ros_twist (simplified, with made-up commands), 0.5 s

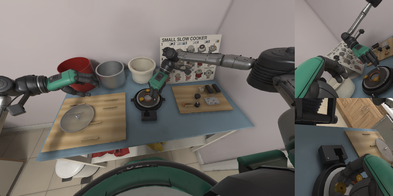R 453 -128 74, 1 1 -100, -59 80 1, 17, tips 15 30 124, 23 63 125, 6 63 125, -10 43 56, -22 42 51. L 426 175 197, 20 -54 -81, -27 77 -58, 46, tips 15 -16 125, 24 -77 125, 6 -77 125, -10 -40 66, -21 -39 60. Base. Head -9 48. Camera 103 -12 511, 61 -10 -79, -16 -99 1

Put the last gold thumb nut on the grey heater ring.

right_twist: {linear: {x: 0.004, y: 0.019, z: 0.002}, angular: {x: 0.00, y: 0.01, z: 0.14}}
right_gripper: {position: 0.002}
right_thumb: {thumb_x: 0.000, thumb_y: 0.000, thumb_z: 0.000}
right_index: {index_x: 0.000, index_y: 0.000, index_z: 0.000}
right_middle: {middle_x: 0.000, middle_y: 0.000, middle_z: 0.000}
right_ring: {ring_x: 0.000, ring_y: 0.000, ring_z: 0.000}
right_little: {little_x: 0.000, little_y: 0.000, little_z: 0.000}
left_twist: {linear: {x: 0.000, y: 0.000, z: 0.000}, angular: {x: 0.00, y: 0.00, z: 0.00}}
left_gripper: {position: 0.046}
left_thumb: {thumb_x: 0.000, thumb_y: 0.000, thumb_z: 0.000}
left_index: {index_x: 0.000, index_y: 0.000, index_z: 0.000}
left_middle: {middle_x: 0.000, middle_y: 0.000, middle_z: 0.000}
left_ring: {ring_x: 0.000, ring_y: 0.000, ring_z: 0.000}
left_little: {little_x: 0.000, little_y: 0.000, little_z: 0.000}
cmd_vel: {linear: {x: 0.000, y: 0.000}, angular: {z: 0.000}}
head: {pan: 0.00, tilt: 0.00}
